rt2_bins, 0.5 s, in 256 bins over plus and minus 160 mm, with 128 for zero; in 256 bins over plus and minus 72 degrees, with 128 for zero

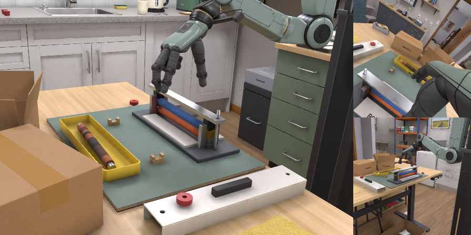R 511 144 150, -2 10 -100, 90 44 3, 115, tips 19 -11 148, 31 125 149, 8 125 150, -13 48 80. Base. Camera 714 1079 421, -19 -91 -36, -98 18 5

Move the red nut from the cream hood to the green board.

0 142 207 118 126 127 138 83 128 140 128 128 114 128 128 114 128 128 128 128 128 128 128
